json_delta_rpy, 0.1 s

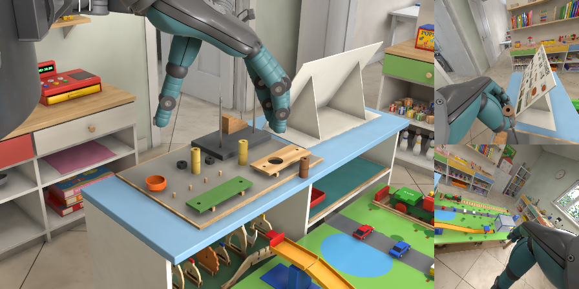R 388 -361 485, 0 0 -100, 100 0 0, 96, tips 15 -12 123, 21 106 124, 4 106 125, -13 107 122. L 574 566 253, 36 -12 -93, -34 -94 -1, 18, tips 15 -29 124, 23 -62 126, 6 -62 125, -10 -42 56. Base. Camera 351 -829 682, 7 89 -44, 100 -7 1

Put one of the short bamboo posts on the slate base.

{"left": {"position": {"x": -0.2, "y": 0.3, "z": -3.2}, "rotation": {"roll": 0.0, "pitch": -0.2, "yaw": 0.0}, "grip": 0.03}}
